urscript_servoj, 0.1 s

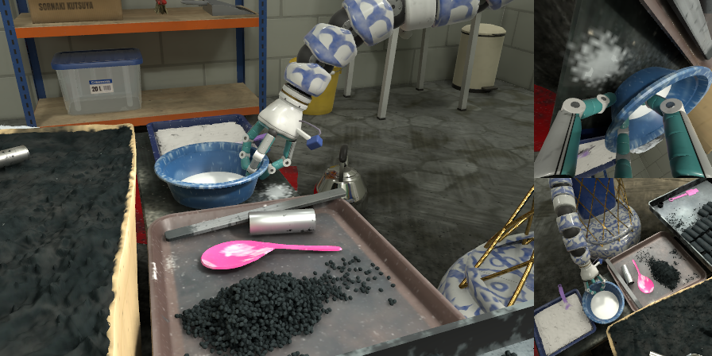R joints 16 -1 3 21 14 -17 -18, 603 -323 39, 49 -2 -87, 87 -3 49, 26, tips 0 -20 146, 19 11 146, -19 11 146. Torso joints 554. Camera 839 510 454, -27 -85 -45, -95 30 0
servoj([0.2740, -0.0192, 0.0461, 0.3592, 0.2527, -0.2937, -0.3208])
rq_move(208)
set_thumb([0.000, -0.020, 0.146])
set_index([0.019, 0.011, 0.146])
set_middle([-0.019, 0.011, 0.146])
set_torso([0.554])

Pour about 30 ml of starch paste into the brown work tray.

rq_move(222)
set_thumb([0.000, -0.016, 0.146])
set_index([0.015, 0.009, 0.146])
set_middle([-0.015, 0.008, 0.146])
